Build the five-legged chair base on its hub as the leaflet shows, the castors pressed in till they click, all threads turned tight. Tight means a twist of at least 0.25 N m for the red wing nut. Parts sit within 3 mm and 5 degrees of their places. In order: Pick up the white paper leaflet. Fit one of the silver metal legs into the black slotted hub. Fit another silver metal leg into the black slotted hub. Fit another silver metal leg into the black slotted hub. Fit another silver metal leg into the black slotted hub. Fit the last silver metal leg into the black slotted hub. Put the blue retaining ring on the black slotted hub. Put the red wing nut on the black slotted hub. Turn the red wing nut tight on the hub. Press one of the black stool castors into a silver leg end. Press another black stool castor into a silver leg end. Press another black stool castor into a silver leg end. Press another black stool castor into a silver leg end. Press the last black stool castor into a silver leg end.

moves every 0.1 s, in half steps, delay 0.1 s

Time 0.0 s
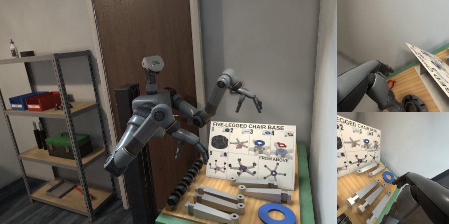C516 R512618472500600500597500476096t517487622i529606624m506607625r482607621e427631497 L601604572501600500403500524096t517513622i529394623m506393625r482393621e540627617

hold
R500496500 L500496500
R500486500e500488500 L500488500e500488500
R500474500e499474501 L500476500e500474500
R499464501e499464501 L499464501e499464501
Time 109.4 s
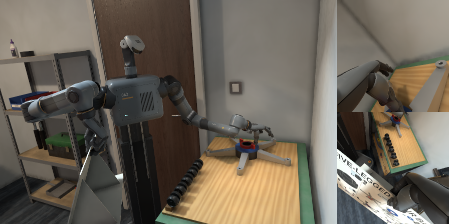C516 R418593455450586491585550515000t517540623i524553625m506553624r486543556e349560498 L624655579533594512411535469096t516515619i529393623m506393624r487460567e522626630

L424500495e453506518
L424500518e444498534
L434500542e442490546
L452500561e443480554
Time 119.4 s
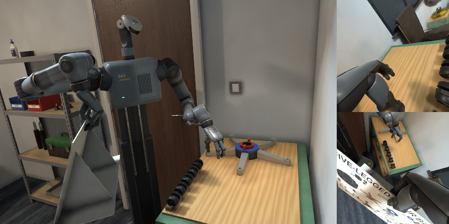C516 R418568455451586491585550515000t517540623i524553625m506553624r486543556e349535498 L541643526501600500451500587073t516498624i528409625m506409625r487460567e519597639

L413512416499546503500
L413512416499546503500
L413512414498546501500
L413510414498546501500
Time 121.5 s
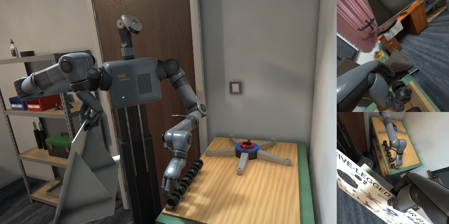C516 R418568456451586491585550515000t517540623i524553625m506553624r486543556e349535498 L489657474501600500552500585065t516495624i527413625m506413625r487460567e531601578

L500542500t501481499i499509500m500509499r500500498
L499526503t500497500i500502500m500502500r500500499
L499512503t500504500i500498500m500498500r500500501
Lt500509500m500495500r500500501
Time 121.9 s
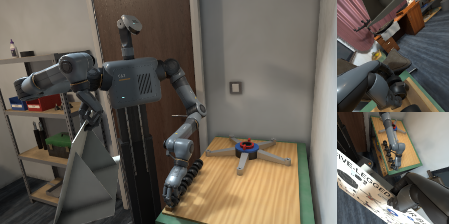C516 R418568455451586491585550515000t517540623i524553625m506553624r486543556e349535498 L489665474501600500553500585053t516487624i527418625m506417624r487460566e529602577

Lt500505500m500497500
L500500500i500499500m500499500
hold
Lt500497500i500502500m500503500
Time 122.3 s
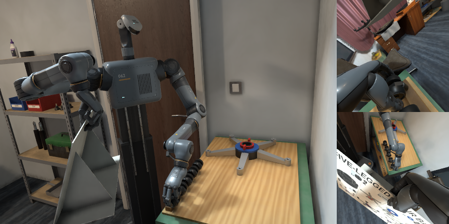C516 R418568455451586491585550515000t517540623i524553625m506553624r486543556e349535498 L489665473501600500553500585063t516493624i527415625m506414624r487460567e529602577

Lt500492500i499508500m500508500
Lt500489500i499511500m500512500
Lt500489500i499511500m500512500
Lt500501500i500501500m500501500
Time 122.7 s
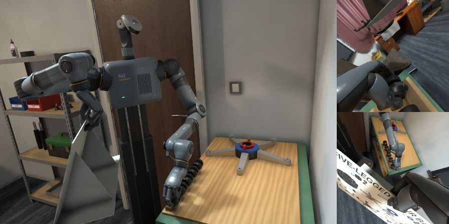C516 R418568455451586491585550515000t517540623i524553625m506553624r486543556e349535498 L489665474501600500553500585049t516487624i526422625m506421625r487460567e529602577

Lt502479496i499509498m500508497r500500499
Lt504457487i498519495m500518493r500500497
Rt507539477i498475486 Lt507444475i498528491m500527489
L501496502t506446476r500500497
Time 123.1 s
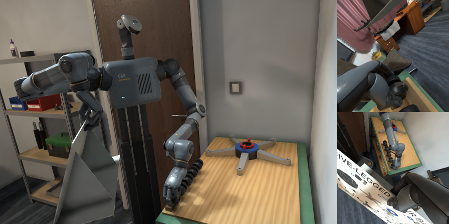C516 R418568455451586491585550515000t517540623i524553625m506553624r486543556e349535498 L489665474501600500553500585046t516485624i526423625m506422624r487460565e529602577

L501476504t507444474i497531490m500530488r500500497
L505454507t508445474r500500497
L508428512500502500500t508446475i497531491m500530489r500500497
L512412521500508500500t507450479i498528492m500527491r500500497
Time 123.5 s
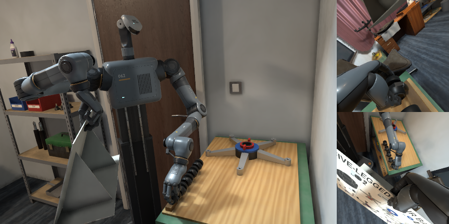C516 R418568455451586491585550515000t517540623i524553625m506553624r486543556e349535498 L490659474501600500553500585045t515484624i526423624m506422624r487460561e533601579

L520412544501516502500t507456484i498524494m500523493
L533424569500524500500t506463489i498520496m500520495r500499497
L542450589502532499500t505470493i499517497m500516496
L548474600502536499500t504473494i499515497m500515496
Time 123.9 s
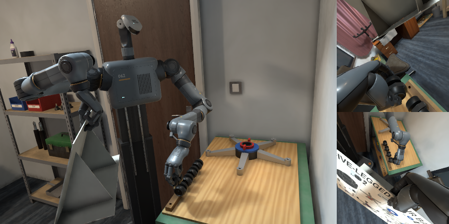C516 R418568455451586491585550515000t517540623i524553625m506553624r486543556e349535498 L495641486501600499564501577046t516485624i526423625m506422625r487459558e545595589

L549490606501538502500t503475495m500514497r500499499
L548496608501538502500t503465490i498520496m500519494
L548500608502538499500t505450481i498527493m500525491r500499500
L548500608502538499500t507445475i498530491m500528489e534436573
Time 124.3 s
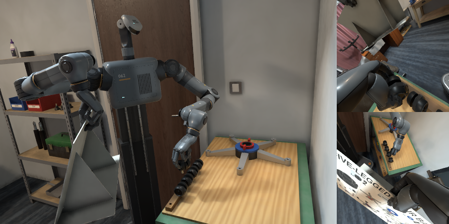C516 R418568455451586491585550515000t517540623i524553625m506553624r486543556e349535498 L504639506500600499581500559046t517486624i526424625m506423625r487458556e554586602

L550500608503538501500t508444474m500529489e527434571
L550500607503538501500i497530491
L550500607502538499500t508446476m500528489
L550500607502538499500t507450480i498527493m500526491
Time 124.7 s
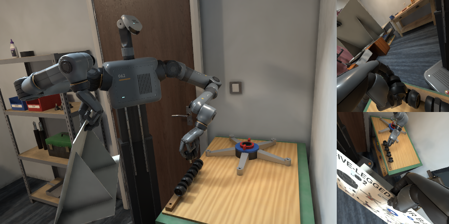C516 R418568455451586491585550515000t517540623i524553625m506553624r486543556e349535498 L516639532500600499595500531045t516484624i526424625m506422625r486457557e561567621

L551500609500538500500t506456484i498524494m500523492
L551500609500538500500t505463489i498520495m500519494r500499499
L550502607502538499500t504470493i499516497m500516496
L550502607502538499500t503478496i499512498m500512497
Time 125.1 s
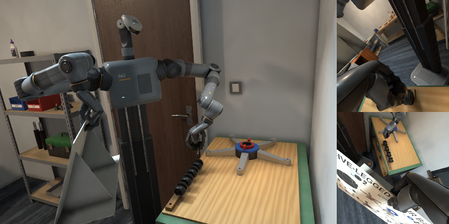C516 R418568455451586491585550515000t517540623i524553625m506553624r486543556e349535498 L527639555500600498600500503046t516485624i526424625m506423625r486457556e562548631

L550502607502538499500t503479496m500511497
L549506606502538499500t503469493i499516497m500515496r500501501
L546520596502536499500t505454484i498524494m500522492
L540534584502530499500t507444475i498530491m500528489
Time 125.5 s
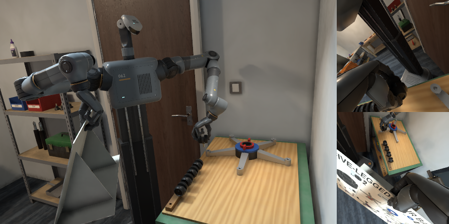C516 R418568455451586491585550515000t517540623i524553625m506553624r486543556e349535498 L538641577500600499597500475046t517486624i526424625m506423625r486457556e562532632

L529544560502520499500t507443474
L517548536502512499500t508443473i497532490m500530488
L508538518
L503526508500502500500t508447477i498529491m500528489
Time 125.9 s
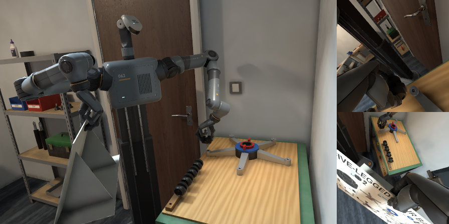C516 R418568456451586491585550515000t517540623i524553625m506553624r486543556e349535498 L543650588500600499593500462045t516485624i526424625m506423624r486457557e561538635

L498512501t507452482i498526493m500525491
Lt505459487i498522495m500522494r500499499
Lt504466491i499519496m500518495
L501500502t503473494i499515497m500514496
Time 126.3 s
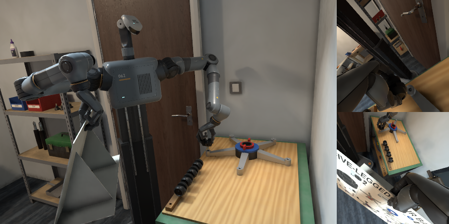C516 R418568455451586491585550515000t517540623i524553625m506553624r486543556e349535498 L543653588500600499592500462046t516485624i526424625m506423625r486457556e560540636

Lt503479496i499512498m500512497
Lt503476496i499513498m500513497
Lt504463490i498519496m500518494r500501501
Lt506448479i498528492m500526490
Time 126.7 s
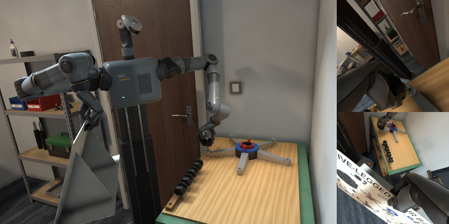C516 R418568455450586491585550515000t517540623i524553625m506553624r486543556e349535498 L543653589500600499592500462047t517486624i526424625m506423625r486457556e560540636

L499500503t507442473i497531490m500529488
L501504510501500502500t508441472i497531490m500530488
L504506518502500506500
L503508514t508446476i498530491m500528489
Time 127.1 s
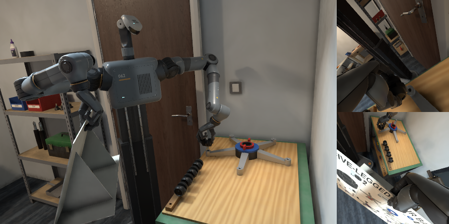C516 R418568455451586491585550515000t517540623i524553625m506553624r486543556e349535498 L543653590499600500592501462045t516485624i526424625m506423625r486457557e560541636

L500510506t507451481i498527493m500525491
L501512502t506457486i498523494m500522493r500499499
L500514500t505464490i499519496m500519495
L498514501t504472494i499515497m500515496r500499498
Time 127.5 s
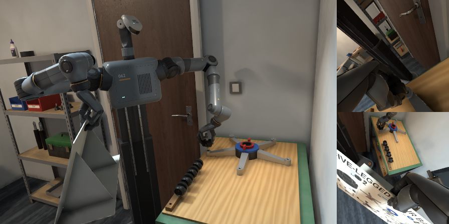C516 R418568455451586491585550515000t517540623i524553625m506553624r486543556e349535498 L543656591497600500592503462046t516485624i526424625m506423625r486457556e559544637

L500512500t503480496i499512498m500511497
L499516498t502481497i499510498m500510497
L498520494t502471494i499515497m500514496r500501501
L499522496t504456486i498523494m500521493r500501502
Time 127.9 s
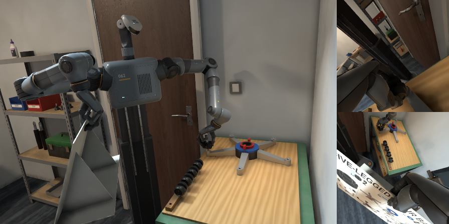C516 R418568455451586491585550515000t517540623i524553625m506553624r486543556e349535498 L543659591497600500592503462047t517487624i526424625m506424625r486457555e559549638

L500522500t507442474i498530491m500528489
L501518502t507441473i497531490m500529488
L501518504m500530488
Li497532490
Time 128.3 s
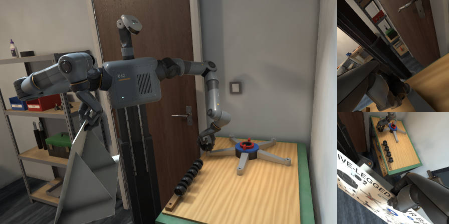C516 R417568455451587491585550515000t517540623i524553625m506553624r486543556e349535498 L543662590497600501592503462045t516485623i526424625m506423624r486458557e558551638

Rt509539477m500485491 Lt507445476i498530491m500528489
L502510499t506450480i498527492m500525491
L499504496t505455485i498524494m500523493
L498502494500500500500t504459487i498522495m500521494
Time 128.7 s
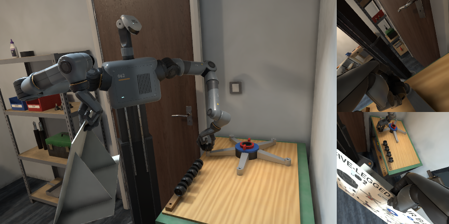C516 R417568456451587491585550515000t517540623i524553625m506553624r486543556e349535498 L543662590498600501592502462045t516485624i526424625m506423624r486458557e558551638

L499502492t504461489i498521495m500519494
Lt504464490i498520496
Lt503465491i498519496m500518495
hold
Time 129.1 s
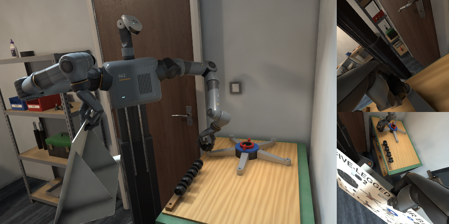C516 R418568456451586491585550515000t517540623i524553625m506553624r486543556e349535498 L543662590498600501592502462046t517486624i526424625m506423625r486458557e558551637

Lt503459488i498522495m500520494
Lt504455485i498524494m500523493
Lt505452482i498526493m500525491
Lt503461489i498520495m500519494
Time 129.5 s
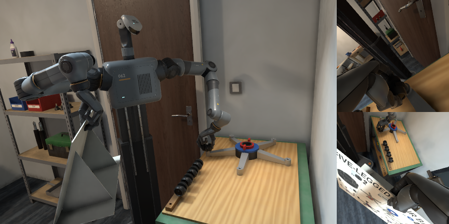C516 R418568456451586491585550515000t517540623i524553625m506553624r486543556e349535498 L543662590498600501592503462046t517486624i526424625m506423625r486458557e558551637

Lt501486498i499507499m500507498
Lt500501500i500499500m500499500
L499500498t500501500i500499500m500499500
L499498498t500501500i500498500m500498500
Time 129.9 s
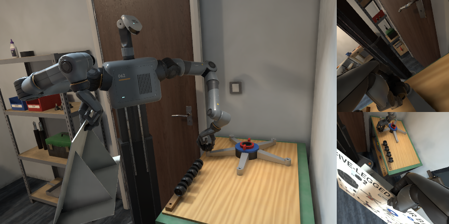C516 R418568456451586491585550515000t517540623i524553625m506553624r486543556e349535498 L542662590498600501592503462049t517488624i526423625m506422625r486458557e558551637

L499490498t500501500i500498500m500498500
L499480498t500505500i501495500m500495500r500501502
L500464500t500509500i501490500m500490500r500501505
L500452500t500510500i501488500m500488500r500501505
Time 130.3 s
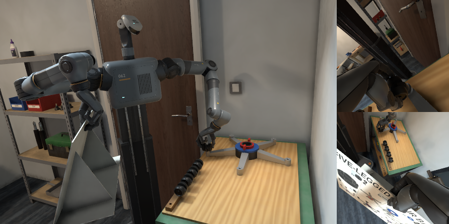C516 R418568455450586491585550515000t517540623i524553625m506553624r486543556e349535498 L542659589498600500592502462057t517491624i527418625m506418625r487458558e559547637

L495452491500496500500t500505500i501493500m500493500r500501506
L488460477500490500500r500501505
L477468451501478502500e507490489
L467478425501468502500r500500502
